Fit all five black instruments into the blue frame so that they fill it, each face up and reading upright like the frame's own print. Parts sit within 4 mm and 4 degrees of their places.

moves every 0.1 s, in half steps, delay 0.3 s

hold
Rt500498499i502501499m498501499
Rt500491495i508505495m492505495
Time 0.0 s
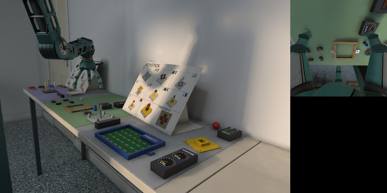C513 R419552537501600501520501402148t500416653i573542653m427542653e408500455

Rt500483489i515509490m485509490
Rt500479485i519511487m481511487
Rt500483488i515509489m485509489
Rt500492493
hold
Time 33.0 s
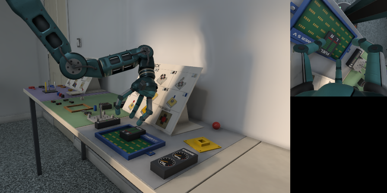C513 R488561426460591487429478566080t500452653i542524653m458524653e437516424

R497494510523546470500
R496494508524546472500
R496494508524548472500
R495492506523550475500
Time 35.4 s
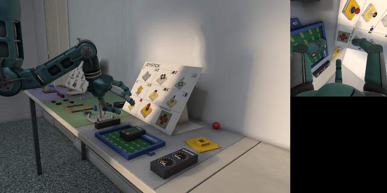C513 R482550437574561528565424494080t500452653i542524653m458524653e391528409

R479482516537538529500
R479478516536536530500
R483476511532532529500
R485476507527526525500
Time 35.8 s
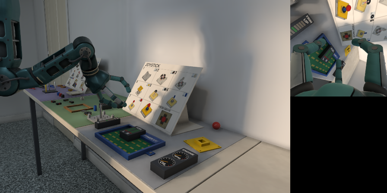C513 R477548441571566524569443455080t500452653i542524653m458524653e390528409

R490482503520518520500
R494486502513512513500
R498492501508506507500
hold
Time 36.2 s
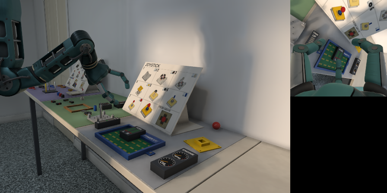C513 R473544443562574525563471428080t500452653i542524653m458524653e391528410

R500500500500500500500
hold
hold
R500492500e500492500
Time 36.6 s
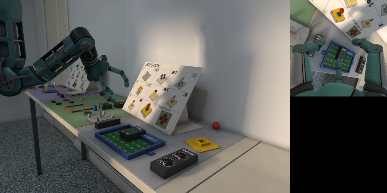C513 R472542444559577526561480423080t500452653i542524653m458524653e393528410

R500478500e500478500
R500462500e500464500
R500452500e503458500
R500448500e506456501
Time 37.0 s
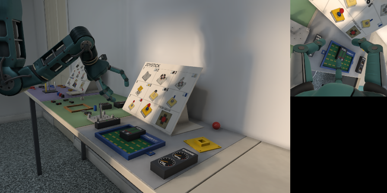C513 R472540444559577526561479423080t500452653i542524653m458524653e393527410

R500450500e503456500
R500454500e500456500
R500460500e497458500
R500460500e497458500
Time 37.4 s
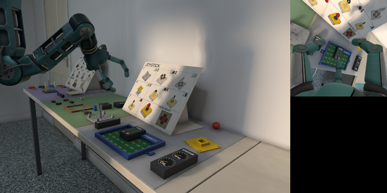C513 R472530444559577526561479423080t500452653i542524653m458524653e394519410

R500458500e500458500
R500458500e500458500
R500466500e494458499
R500482500e492468499
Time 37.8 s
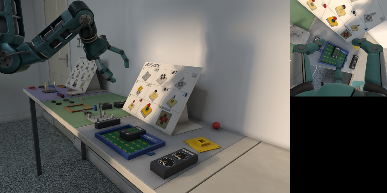C513 R472521444559577526561479423080t500452653i542524653m458524653e394510410

hold
hold
hold
hold
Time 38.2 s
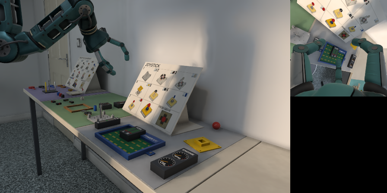C513 R472515444559577526561479423080t500452653i542524653m458524653e393502410

hold
B504500504
B515500514
B529501528
R506502508 B543502542
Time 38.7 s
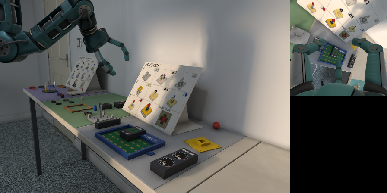C513 R472515444559577526561479423080t500452653i542524653m458524653e393502410

B553502551
R506504511 B559503555
B562503558
B560503557
